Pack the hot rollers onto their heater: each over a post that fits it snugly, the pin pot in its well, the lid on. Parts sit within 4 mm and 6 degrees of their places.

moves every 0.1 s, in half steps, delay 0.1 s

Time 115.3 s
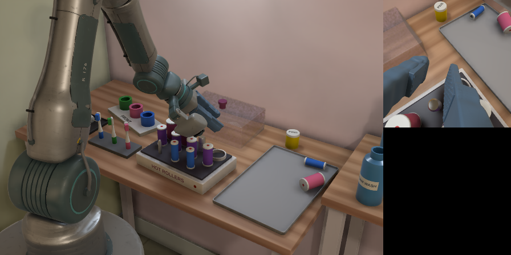C531 R519665526563574522507523403027e454539461

R567516489506510529500
R555512492504508524500
R546510494503506520500
R538510495503506518500
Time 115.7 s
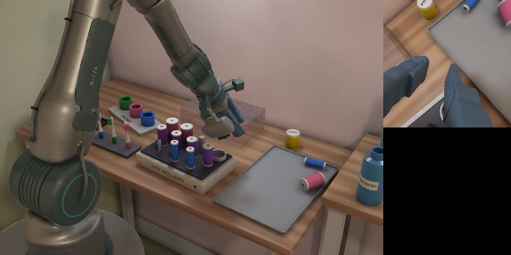C531 R532668524549585521496527404027e464541459

R534508495503506516500
R532508495501504514500
R532508495501504514500
R534508495503506516500
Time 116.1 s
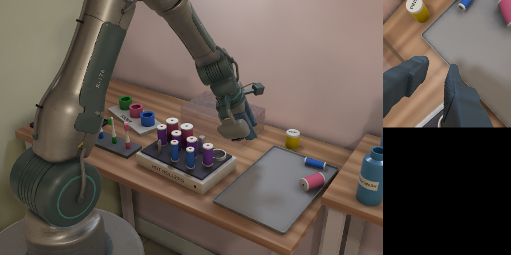C531 R540671524540589521489527404027e471543460

R537510493504506518500
R548514492503506522500
R558518493505508526500
R567520495506510530500
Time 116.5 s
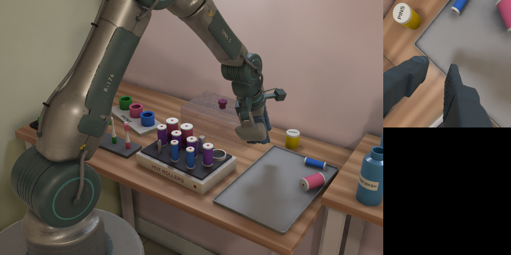C531 R551674522525594522479527406027e482549460

R571520494507510531500
R573522492506510534500
R573522491507510534500
R574524494505512532500
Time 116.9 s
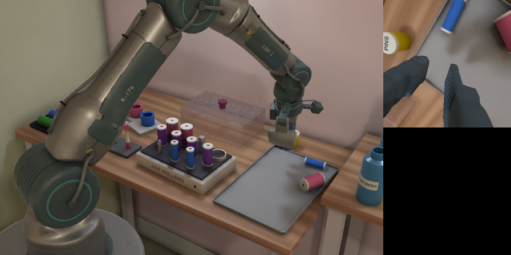C531 R565679521506597524467525409027e495558461

R570524494505512530500
R558522494506510526500
R542514496505506517500
R521506497502504510500
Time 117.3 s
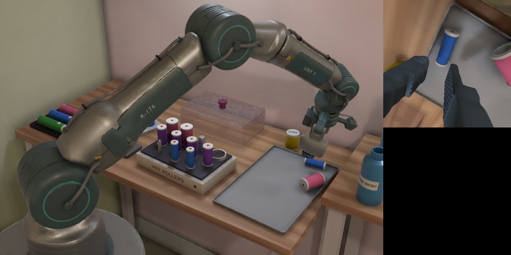C531 R579684520487595528456519412027e512576461

R504500498501502502500
hold
hold
hold
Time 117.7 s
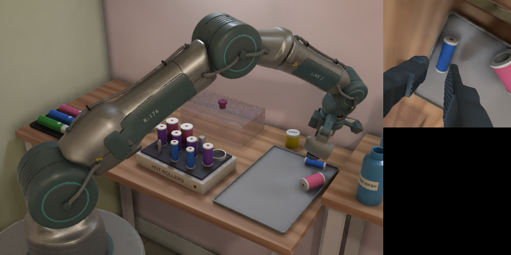C531 R581685520485595528454519413027e515580461

hold
R496496502
hold
hold
hold
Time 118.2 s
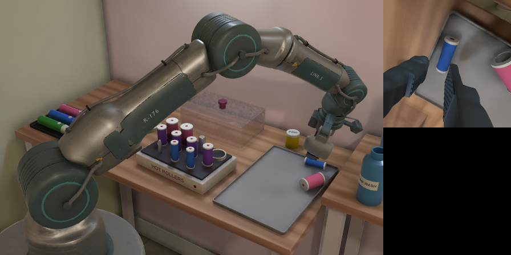C531 R581685520486595528454519413027e515580461

R497500499491500504500
R497504499481500511500
R497506499476500511500
R497506499480500510500
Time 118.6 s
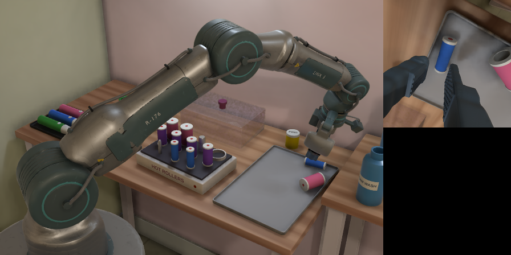C531 R581686520481596520454509412027e516584463

R496508500496500502500
R496514500512500494500
R497514499522500486500
R497516499522500487500
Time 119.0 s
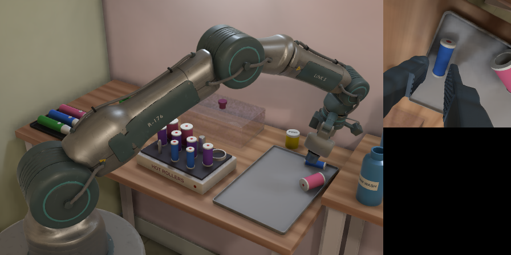C531 R581689520481596520454509412027e517587465

R497516499
R499514498
R498510501502500499500
R498504501
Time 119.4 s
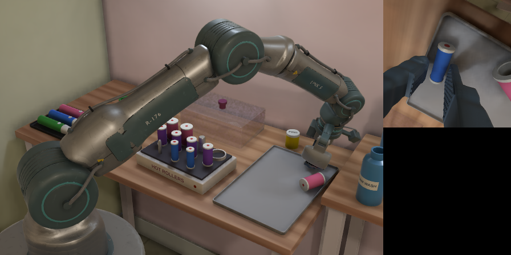C531 R581692520486595528454518413027e517584462

R497500499
hold
R497498499500500500487
R497496499
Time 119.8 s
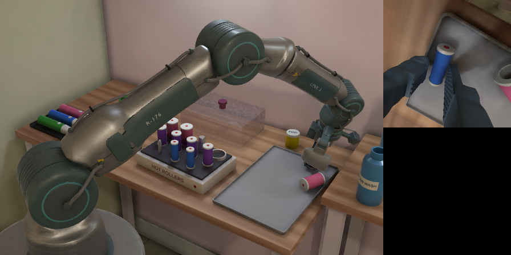C531 R581693520486595528455519413027e517584462

hold
hold
R497496497
R494496492499500498493
R491496486499500498504
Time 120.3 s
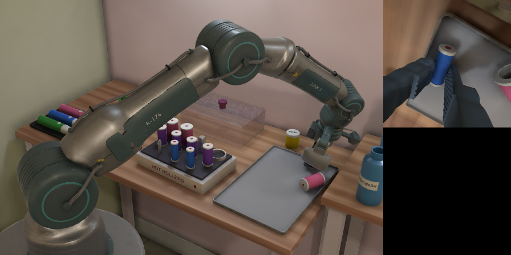C531 R581693520486595528454519413019e517584462

R489496485
R490496487
R491498491
R496498495500500500510
